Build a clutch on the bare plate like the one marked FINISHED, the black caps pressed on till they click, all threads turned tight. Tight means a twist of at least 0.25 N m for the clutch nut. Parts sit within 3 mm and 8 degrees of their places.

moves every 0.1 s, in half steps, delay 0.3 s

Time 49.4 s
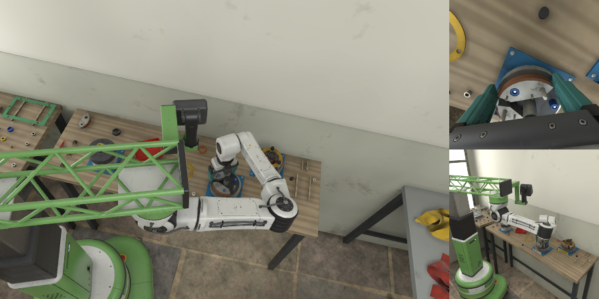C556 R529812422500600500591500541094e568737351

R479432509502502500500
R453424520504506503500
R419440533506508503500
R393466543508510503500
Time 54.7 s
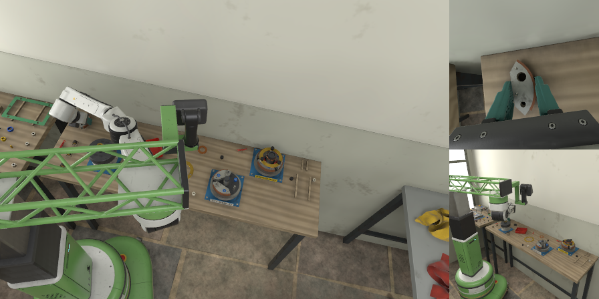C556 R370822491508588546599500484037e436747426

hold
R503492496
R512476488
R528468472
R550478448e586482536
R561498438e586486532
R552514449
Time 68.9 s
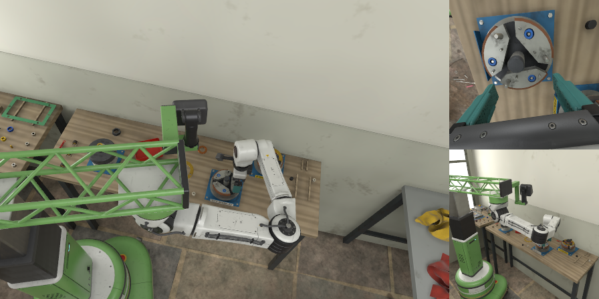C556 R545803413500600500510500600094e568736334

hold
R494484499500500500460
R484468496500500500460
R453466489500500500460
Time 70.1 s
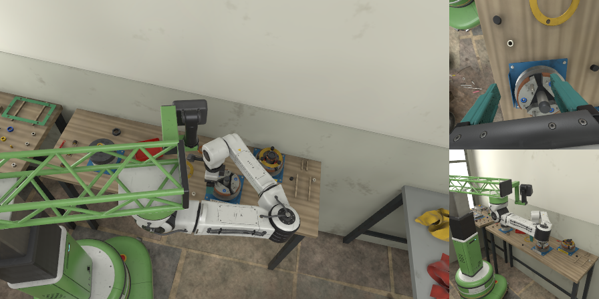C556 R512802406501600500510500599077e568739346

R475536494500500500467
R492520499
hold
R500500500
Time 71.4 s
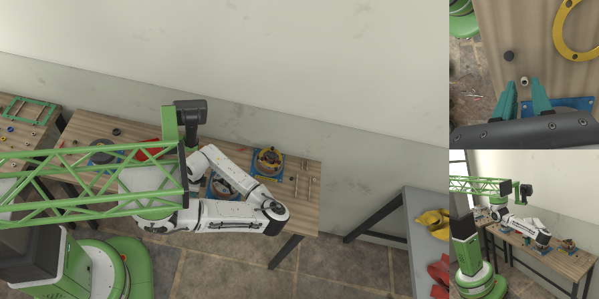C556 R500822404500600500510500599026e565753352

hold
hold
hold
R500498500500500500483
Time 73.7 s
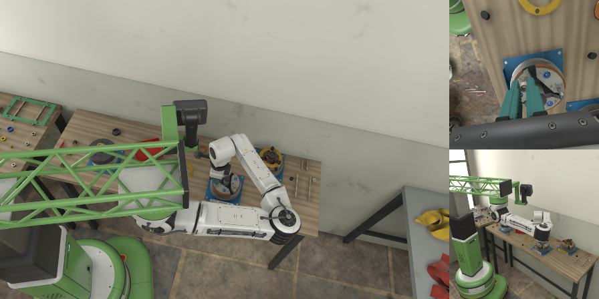C556 R523801409500600500519500598013e568737340

hold
R500502500
R500504500
R500508500
R500510500
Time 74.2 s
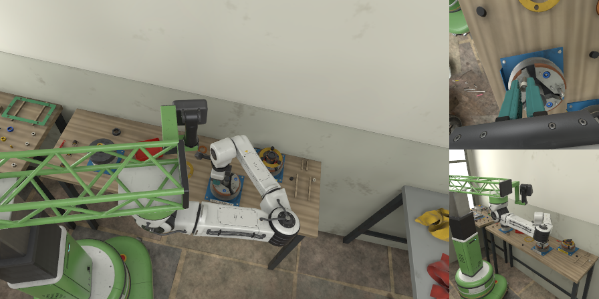C556 R524802409500600500519500598013e568738340

R500510500
R500510500
R500512500
R500512500
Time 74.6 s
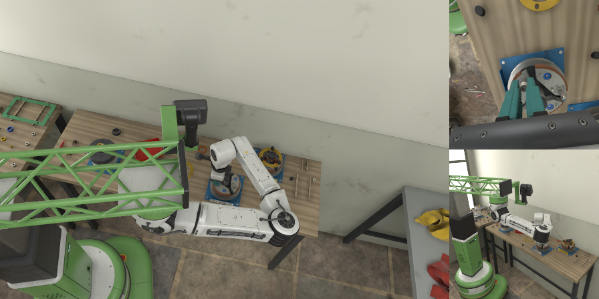C556 R524804409500600500519500598013e568739340

R500510500
R500510500
R500512500
R498512500
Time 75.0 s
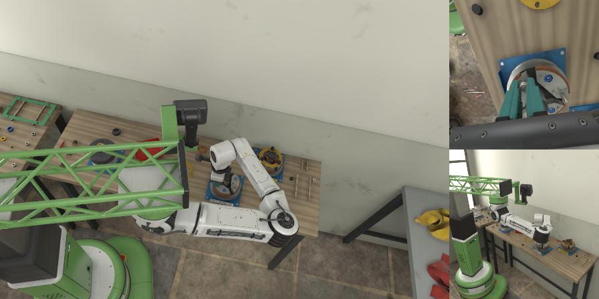C556 R524807409500600500519500598013e568740340

R498510500
R500506500
R500500500
hold
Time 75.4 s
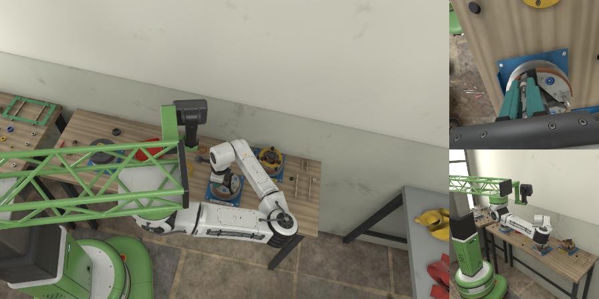C556 R524809409500600500519500598013e567741340

hold
hold
hold
hold
R500500500500500500513
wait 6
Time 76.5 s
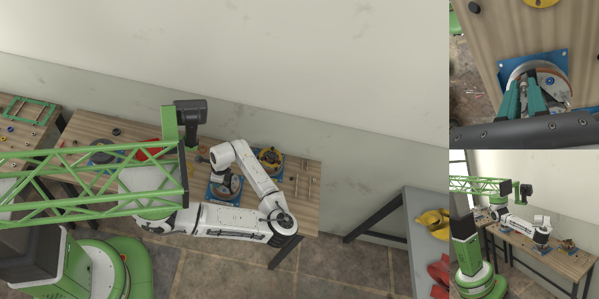C556 R524809409500600500519500598025e567741340

R496486501
R490468503
R462454511
R424448522
R395452532
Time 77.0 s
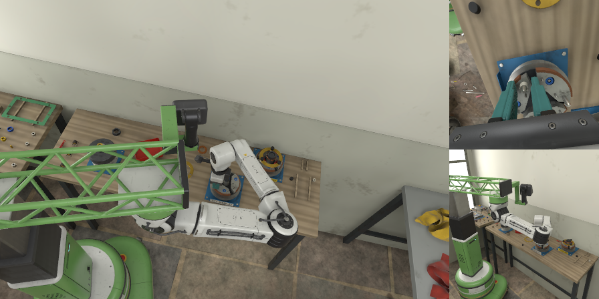C556 R523807410500600500519500598026e568740341

R380460534
R374470537e467508651
R370476536
R372480536
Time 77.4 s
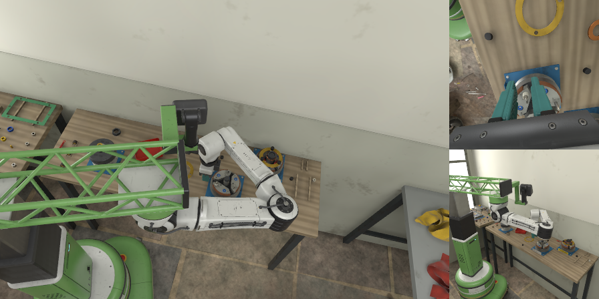C556 R507797415500600500519500598026e567737362

R371482538
R369484538
R369486538500500500500
R369488538
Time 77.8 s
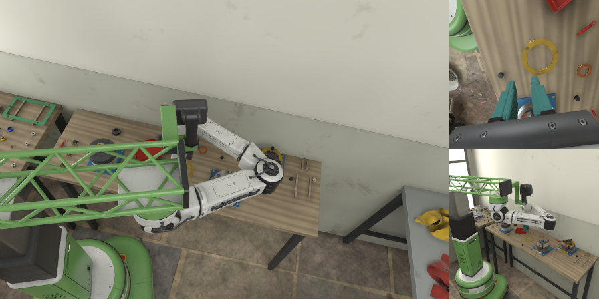C556 R480792422500600500519500598026e554738395

R369492538e385504599
R369494538
R371496538
R369496538
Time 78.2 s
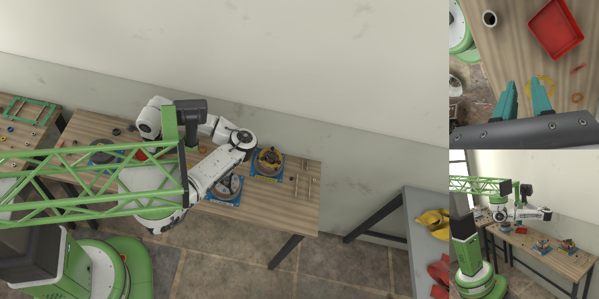C556 R452789430501600500520500598026e530737420

R369498538
R369500538e374508537
R371504538e371512526
R371510538e372508516
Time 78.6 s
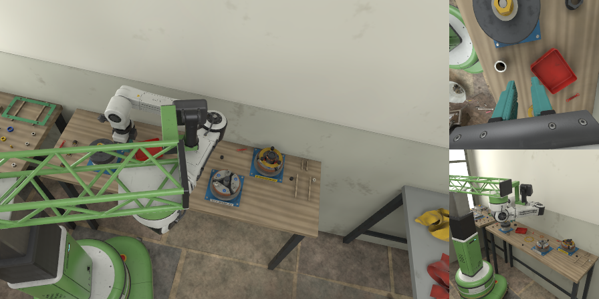C556 R425789438501600499520500598026e504735433

R371514540e372500508
R373524541
R377536539
R409560530
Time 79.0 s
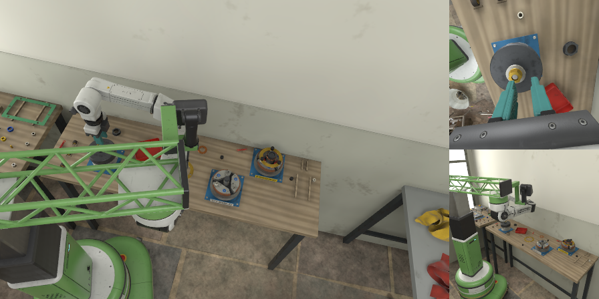C556 R394790447501600499520501598026e476737437

R453590516
R489596509
R501576504
R504544503
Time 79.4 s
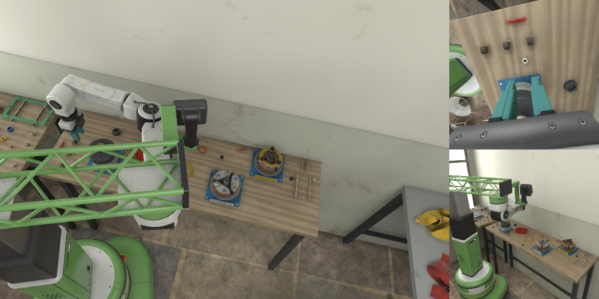C556 R376799452501600499520501598026e455741434

R502518502
hold
hold
hold
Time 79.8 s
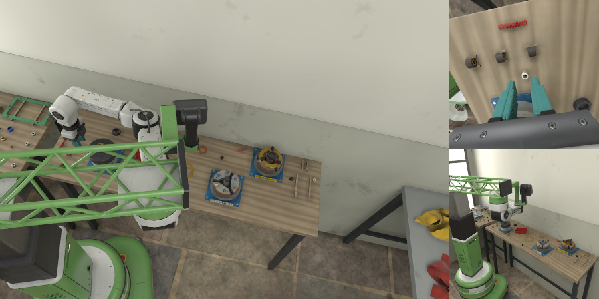C556 R375813453500600500519500598026e455746433

hold
R502518500
R502534500
R502544500
R500542500
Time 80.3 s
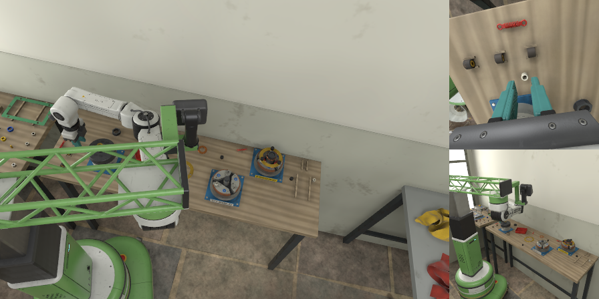C556 R375813453500600500519500598026e455746433

R500532500
R500518500
R500508500
hold
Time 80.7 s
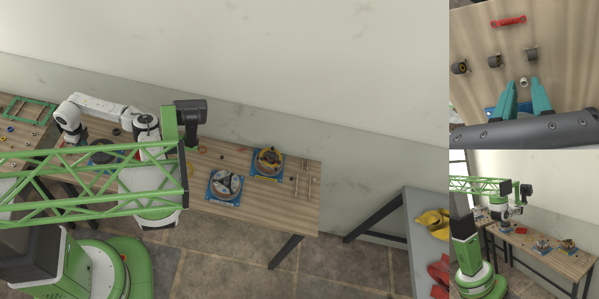C556 R376822453500600500519500598026e454751432

hold
hold
R500500500500500500483
hold
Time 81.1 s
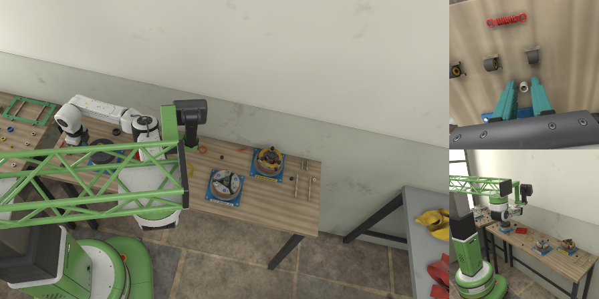C556 R376824453500600500519500598026e454751431

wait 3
R500498500
hold
hold
R500486500500500500496
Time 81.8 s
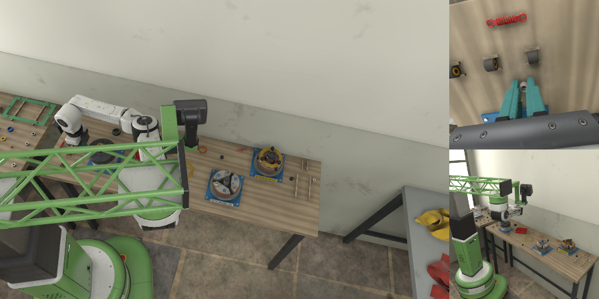C556 R376824453500600500519500598013e454751431

R500464500500500500504
R500432500
R500402500
R512388498e522452515
R531390494498496500500
